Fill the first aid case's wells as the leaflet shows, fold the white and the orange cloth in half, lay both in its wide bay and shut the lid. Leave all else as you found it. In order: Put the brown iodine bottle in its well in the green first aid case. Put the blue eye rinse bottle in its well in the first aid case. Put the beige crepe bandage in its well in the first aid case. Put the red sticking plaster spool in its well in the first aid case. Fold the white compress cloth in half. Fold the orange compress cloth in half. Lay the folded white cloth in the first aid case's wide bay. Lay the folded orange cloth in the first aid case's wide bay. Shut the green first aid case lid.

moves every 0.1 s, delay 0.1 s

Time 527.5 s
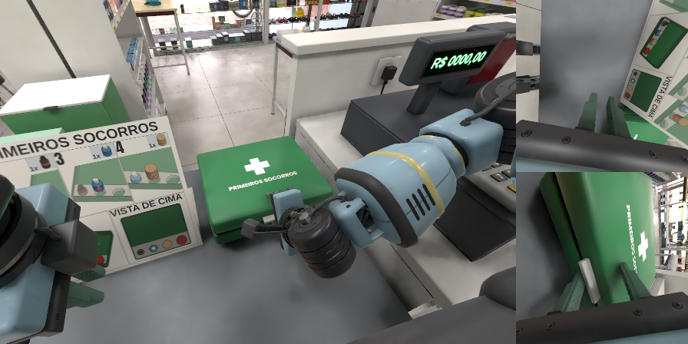C545 R512605327476566571479425562056e591537315 L456568275495599513468486594016e384506248 E485545

R501503495
R501506497
R501508498
R501509498
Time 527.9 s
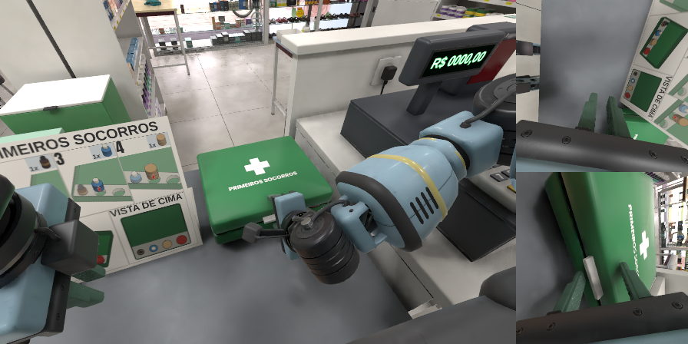C545 R513605325476565572479424562056e590538315 L456568275495599513468486594016e384506248 E485545

R501511498
R501511499
R501511499
R501512499
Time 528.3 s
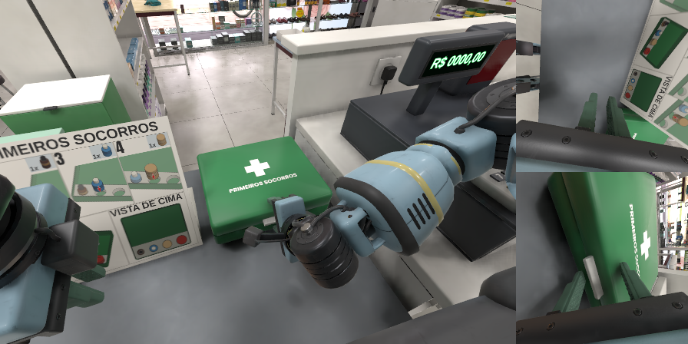C545 R513607325475565572480424561057e590540315 L456568275495599513468486594016e384506248 E485545

R501514499
R501516499e497503501
R501518499495500498508
R501520499
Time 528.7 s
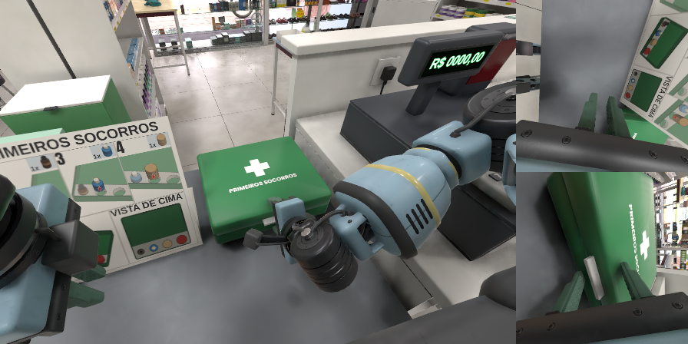C545 R512608326475562574481422559059e589541316 L455568275495599514468486594016e384507248 E485545

R501522499
R501524499
R501525499
R500501502499500500500
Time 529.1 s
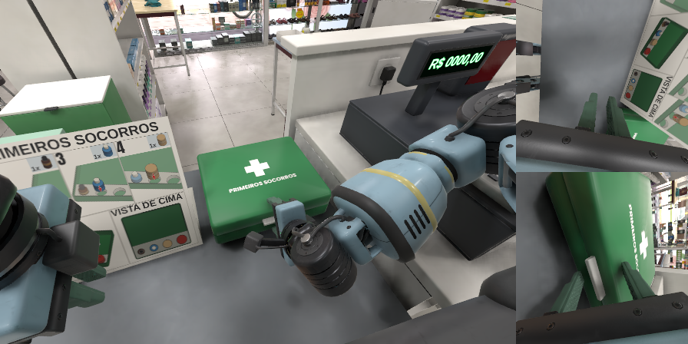C545 R512608326474560576482420557062e589543316 L455568275495599514468485594016e384507249 E485545

hold
hold
hold
hold
